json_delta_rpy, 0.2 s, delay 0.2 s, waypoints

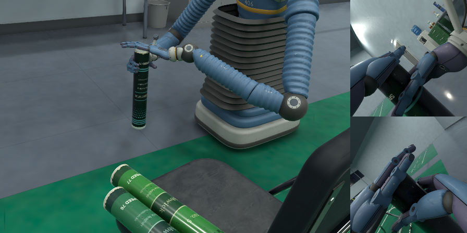R 692 -11 498, 17 98 2, 98 -17 4, 63, tips 10 5 145, 22 85 142, 5 82 142, -11 87 138. L 702 -46 480, 55 -38 -75, -57 49 -66, 32, tips 62 -120 83, 26 -161 109, 4 -173 117, -19 -161 113. Camera 1385 1251 1080, -49 -71 -50, -84 53 7

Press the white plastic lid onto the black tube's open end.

{"right": {"position": {"x": -1.5, "y": 0.6, "z": 1.0}, "rotation": {"roll": -0.5, "pitch": -0.2, "yaw": 0.3}, "grip": 0.42, "thumb": {"thumb_x": 5.3, "thumb_y": 20.3, "thumb_z": 1.8}, "index": {"index_x": -0.5, "index_y": -17.0, "index_z": -2.2}, "middle": {"middle_x": 0.4, "middle_y": -7.3, "middle_z": -1.9}, "ring": {"ring_x": 0.9, "ring_y": -4.1, "ring_z": -0.5}}, "left": {"position": {"x": 0.9, "y": -1.4, "z": 20.5}, "rotation": {"roll": -0.3, "pitch": 1.0, "yaw": -0.1}, "grip": 0.27, "thumb": {"thumb_x": 0.1, "thumb_y": 0.0, "thumb_z": 0.0}, "index": {"index_x": 1.0, "index_y": 0.9, "index_z": 0.0}, "middle": {"middle_x": 0.0, "middle_y": 0.9, "middle_z": 0.9}, "ring": {"ring_x": 0.0, "ring_y": -2.0, "ring_z": -2.0}}}
